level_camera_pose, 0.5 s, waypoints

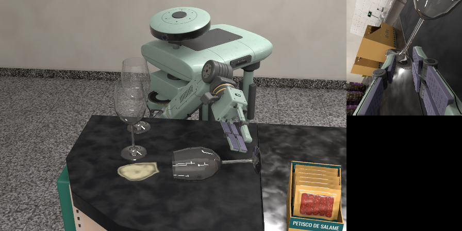R 161 600 957, 18 34 -92, -50 84 22, 26. Camera 1955, -1 48 88, 100 2 0
R540650489518534408450584522026

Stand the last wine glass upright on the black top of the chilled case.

R534651486530538412493592538026
